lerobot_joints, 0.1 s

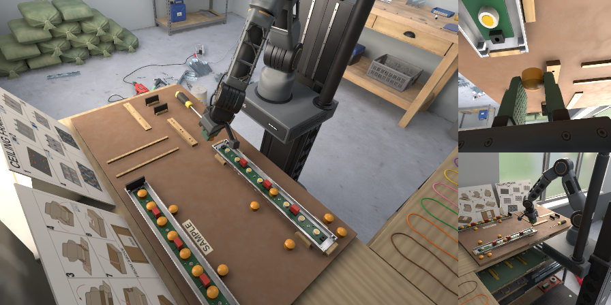R joints -19 25 121 -32 44 -51, 429 54 91, 4 -38 -93, 100 9 0, 25. Torso joints 540. Base. Camera 850 581 680, -50 -50 -71, -77 64 9
{"j1.pos": -19.0, "j2.pos": 24.7, "j3.pos": 121.1, "j4.pos": -31.8, "j5.pos": 44.2, "j6.pos": -50.9, "grip.pos": 26, "t1.pos": 540.2, "forward.pos": 0.0, "left.pos": 0.0, "turn_left.pos": 0.0}

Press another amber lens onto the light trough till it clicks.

{"j1.pos": -25.6, "j2.pos": 25.5, "j3.pos": 121.7, "j4.pos": -28.1, "j5.pos": 45.9, "j6.pos": -43.5, "grip.pos": 0, "t1.pos": 540.2, "forward.pos": 0.0, "left.pos": 0.0, "turn_left.pos": 0.0}
